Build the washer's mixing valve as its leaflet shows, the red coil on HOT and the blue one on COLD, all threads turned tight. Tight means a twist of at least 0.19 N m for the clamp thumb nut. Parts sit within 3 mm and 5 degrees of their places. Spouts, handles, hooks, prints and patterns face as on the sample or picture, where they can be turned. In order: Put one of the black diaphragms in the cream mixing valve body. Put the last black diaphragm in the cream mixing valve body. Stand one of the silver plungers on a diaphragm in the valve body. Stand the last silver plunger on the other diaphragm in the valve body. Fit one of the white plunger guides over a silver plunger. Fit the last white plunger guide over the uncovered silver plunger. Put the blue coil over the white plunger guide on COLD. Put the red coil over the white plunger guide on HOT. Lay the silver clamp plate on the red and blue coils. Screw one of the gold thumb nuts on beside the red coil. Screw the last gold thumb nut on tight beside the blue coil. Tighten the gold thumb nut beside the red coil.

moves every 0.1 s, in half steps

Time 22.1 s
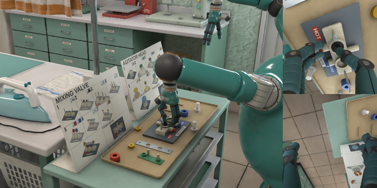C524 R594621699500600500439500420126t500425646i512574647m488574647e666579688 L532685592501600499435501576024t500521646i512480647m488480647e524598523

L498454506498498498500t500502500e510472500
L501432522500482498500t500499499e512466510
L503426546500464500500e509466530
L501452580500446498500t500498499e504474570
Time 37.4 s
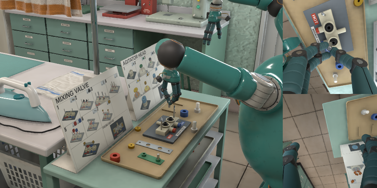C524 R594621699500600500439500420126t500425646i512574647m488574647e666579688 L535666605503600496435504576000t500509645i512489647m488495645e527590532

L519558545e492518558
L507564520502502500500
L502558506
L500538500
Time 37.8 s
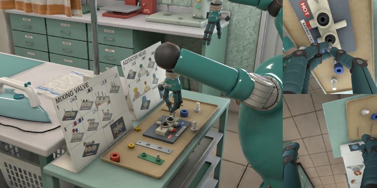C524 R594621699500600500439500420126t500425646i512574647m488574647e666579688 L536679609503600497436504576000t500509645i512489647m488495645e525595541

hold
L500502500
hold
hold
L498504498494500500500
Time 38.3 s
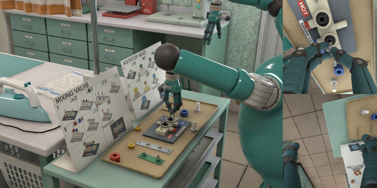C524 R594621699500600500439500420126t500425646i512574647m488574647e666579688 L536680609503600497436504576000t500509645i512489647m488495645e524595541

L498506498488500498500
L500512500
L500518500
L500518500
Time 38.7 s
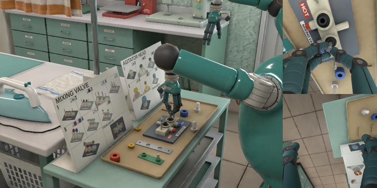C524 R594621699500600500439500420126t500425646i512574647m488574647e666579688 L536682609504600492436509576000t500509645i512489647m488495645e524597544

L500512500
L500506500
hold
hold
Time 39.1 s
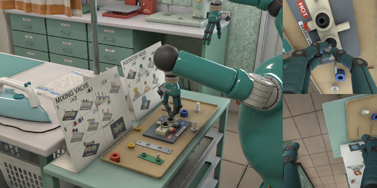C524 R594621699500600500439500420126t500425646i512574647m488574647e666579688 L536684609504600492436509576000t500509645i512489647m488495645e524598544

hold
Lt500499499i500503499
L500498500t500501500i500501500
L500496500t500501500i500498500m500498500
L500492500t500502500i500497500m500497500
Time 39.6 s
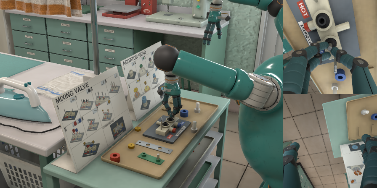C524 R594621699500600500439500420126t500425646i512574647m488574647e666579688 L536683608504600492436508576002t500510646i512489647m488494645e524598544

L500476500t500504500i500496500m500495500
L498458494t500507500i500493500m500492501
L493442468i500496499m500492501
L486438440t500504500m500494501
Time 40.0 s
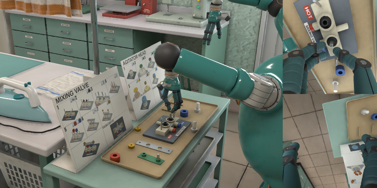C524 R594621699500600500439500420126t500425646i512574647m488574647e666579688 L536677607503600492436508576012t500515646i512484647m488489646e525594540

L477460407502498500500t500502500m500496501
L472492385e514498380
L470510377500498500500e522506375
L470510379502498500500
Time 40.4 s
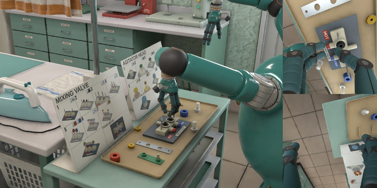C524 R594621699500600500439500420126t500425646i512574647m488574647e666579688 L530671584504600494435507575018t500518646i512483646m488484647e528593515

L470510377
L472514375500498500500
L470512377502498502500
L472514383502498502500
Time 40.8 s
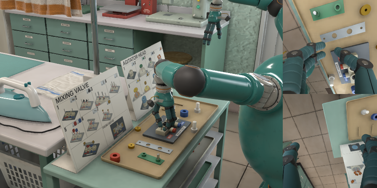C524 R594621699500600500439500420126t500425646i512574647m488574647e666578687 L524673557503600496434505575018t500518646i512483646m488484647e539599488

L475534397500498500500
L481552421500498500500
L487556456
L495546484
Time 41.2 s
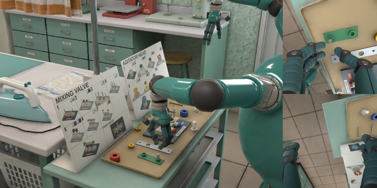C524 R594621699500600500439500420126t500425646i512574647m488574647e666578687 L520683540503600497433504574018t500518646i512483646m488484647e548603477

L498526498
L500508500
hold
hold
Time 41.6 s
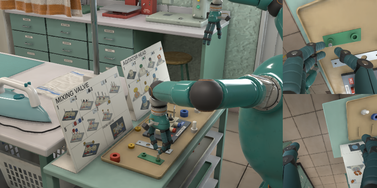C524 R594621699500600500439500420126t500425646i512574647m488574647e666578687 L520686540503600497433505574018t500518646i512483646m488484647e547603477

L500514504502500500500
L502526504
L502530502
L500524502
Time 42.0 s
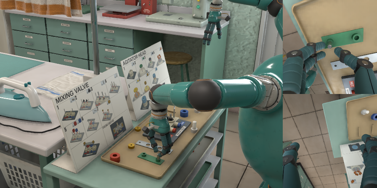C524 R594621699500600500439500420126t500425646i512574647m488574647e666578687 L520690540503600497433504574018t500518646i512483646m488484647e546603478

L500514500
hold
L500500500
hold
Lt500496500i500504500m500504500
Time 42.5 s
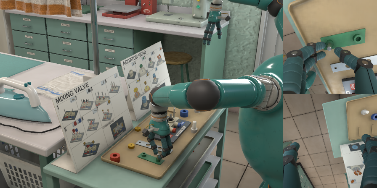C524 R594621699500600500439500420126t500425646i512574647m488574647e666578687 L520692540503600497433504574018t500518646i512483646m488484647e546604479

Lt500495500m500505500
Lt500495500i500504500m500505500
Lt500495500i500505500m500505500
Lt500495500i500505500m500505500
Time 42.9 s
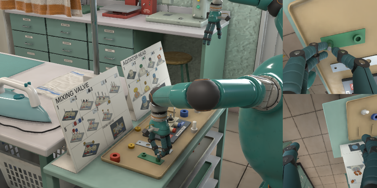C524 R594621699500600500439500420126t500425646i512574647m488574647e666578687 L520692540503600497433504574006t500512646i512488647m488489647e546604479

Lt500495500i500505500m500505500
Lt500499500i500501500m500505500
Lt500498499i500502499m500501499
L500498500t500496497i500504498m500502498
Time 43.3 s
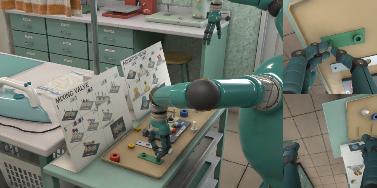C524 R594621699500600500439500420126t500425646i512574647m488574647e666578687 L520692540503600497433504574002t500510646i512489647m488494646e546604479

L500482500t500495498
L502462506i500505498m500502499
L505446530m500501500
L512438560
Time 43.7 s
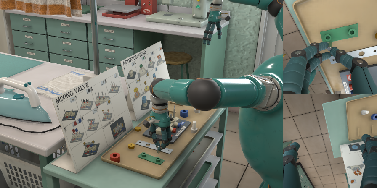C524 R594621699500600500439500420126t500425646i512574647m488574647e666578687 L520685543503600498433504574000t500509645i512489647m488495645e546603479

L515442589
L519452605500502500500e450472574
L520456613e447466590
L518454613e453464597
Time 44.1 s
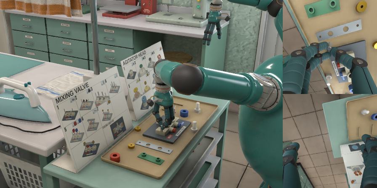C524 R594621699500600500439500420126t500425646i512574647m488574647e666579688 L525673567503600497434504575000t500509645i512489647m488495645e536597494

L520456611502502498500e461468599
L521460609
L521480605500502500500
L517500597500502500500
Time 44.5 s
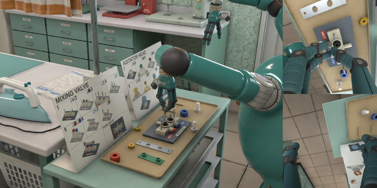C524 R594621699500600500439500420126t500425646i512574647m488574647e666579688 L529666590503600497435504576000t500509645i512489647m488495645e528591516

L512534568
L505560536502502500500
L502562512
L500548502e494514512
